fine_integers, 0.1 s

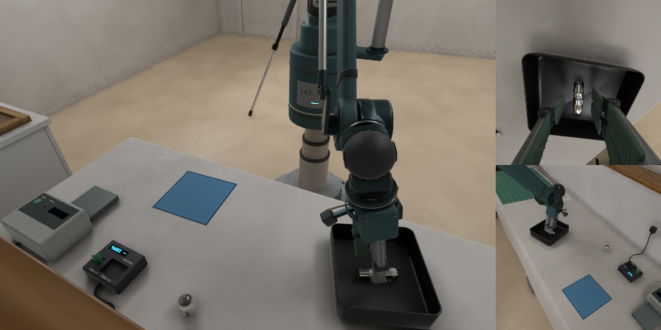R 886 435 67, -10 17 -98, -87 -50 0, 60. Camera 1394 438 687, -68 -42 -60, -49 87 -6
88583,43492,6747,-26256,15128,2666,6012

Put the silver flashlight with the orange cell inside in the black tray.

88423,43760,9699,-26866,15462,1070,7307
